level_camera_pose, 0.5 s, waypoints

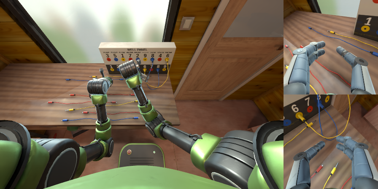R 15 491 466, 57 75 35, 73 -25 -64, 29, tips 0 -24 145, 12 22 147, -12 22 146. L -301 510 467, -61 50 61, 79 31 53, 29, tips 0 24 145, 12 -22 146, -12 -23 146. Base. Head 0 56. Camera 638, 0 83 55, 100 0 0
R504623367557575535573475436029t500500500i500500500m500500500 L425628367439550561579531553029t500500500i500500500m500500500 B500500500 E500500

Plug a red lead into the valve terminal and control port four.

R484642358578561516544465418028t500499500 L373644357417554514539537585029t500501500m500499500
